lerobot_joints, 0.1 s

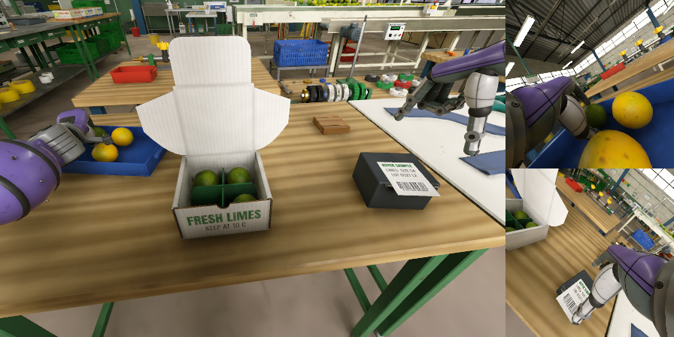R joints 135 82 -70 112 92 -80 16, 489 -341 194, 0 0 -100, 97 26 0, 72, tips 15 -12 123, 15 106 124, 6 43 75, -10 41 66. L joints 104 34 -63 48 2 -29 74, 840 367 44, 62 15 -77, -72 -29 -64, 38, tips 15 -10 125, 15 -82 126, 6 -44 74, -10 -40 66. Torso joints 269. Base. Head -8 38. Camera 212 -12 363, 78 -11 -62, -14 -99 0
{"right_j1.pos": 135.0, "right_j2.pos": 82.1, "right_j3.pos": -70.3, "right_j4.pos": 111.8, "right_j5.pos": 92.0, "right_j6.pos": -80.2, "right_j7.pos": 16.3, "right_grip.pos": 75, "right_thumb_x.pos": 14.8, "right_thumb_y.pos": -12.3, "right_thumb_z.pos": 122.9, "right_index_x.pos": 14.9, "right_index_y.pos": 105.8, "right_index_z.pos": 123.6, "right_middle_x.pos": 5.8, "right_middle_y.pos": 43.5, "right_middle_z.pos": 74.5, "right_ring_x.pos": -9.9, "right_ring_y.pos": 40.5, "right_ring_z.pos": 66.4, "left_j1.pos": 104.3, "left_j2.pos": 34.0, "left_j3.pos": -63.4, "left_j4.pos": 47.7, "left_j5.pos": 1.5, "left_j6.pos": -29.3, "left_j7.pos": 74.0, "left_grip.pos": 39, "left_thumb_x.pos": 15.2, "left_thumb_y.pos": -10.0, "left_thumb_z.pos": 124.8, "left_index_x.pos": 15.0, "left_index_y.pos": -81.5, "left_index_z.pos": 125.5, "left_middle_x.pos": 6.0, "left_middle_y.pos": -43.7, "left_middle_z.pos": 74.1, "left_ring_x.pos": -10.0, "left_ring_y.pos": -40.2, "left_ring_z.pos": 66.1, "t1.pos": 268.7, "forward.pos": 0.0, "left.pos": 0.0, "turn_left.pos": 0.0, "pan.pos": -8.0, "tilt.pos": 38.0}

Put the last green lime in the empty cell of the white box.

{"right_j1.pos": 135.0, "right_j2.pos": 82.1, "right_j3.pos": -70.3, "right_j4.pos": 111.8, "right_j5.pos": 92.0, "right_j6.pos": -80.2, "right_j7.pos": 16.3, "right_grip.pos": 74, "right_thumb_x.pos": 14.9, "right_thumb_y.pos": -11.4, "right_thumb_z.pos": 123.0, "right_index_x.pos": 14.8, "right_index_y.pos": 106.0, "right_index_z.pos": 123.7, "right_middle_x.pos": 5.8, "right_middle_y.pos": 42.7, "right_middle_z.pos": 75.2, "right_ring_x.pos": -9.9, "right_ring_y.pos": 40.5, "right_ring_z.pos": 66.3, "left_j1.pos": 104.3, "left_j2.pos": 34.0, "left_j3.pos": -63.4, "left_j4.pos": 47.7, "left_j5.pos": 1.5, "left_j6.pos": -29.3, "left_j7.pos": 74.0, "left_grip.pos": 34, "left_thumb_x.pos": 15.2, "left_thumb_y.pos": -13.0, "left_thumb_z.pos": 124.8, "left_index_x.pos": 15.0, "left_index_y.pos": -76.5, "left_index_z.pos": 125.5, "left_middle_x.pos": 6.0, "left_middle_y.pos": -43.7, "left_middle_z.pos": 74.2, "left_ring_x.pos": -9.9, "left_ring_y.pos": -40.0, "left_ring_z.pos": 65.8, "t1.pos": 268.7, "forward.pos": 0.1, "left.pos": -0.2, "turn_left.pos": 0.0, "pan.pos": -8.1, "tilt.pos": 38.1}
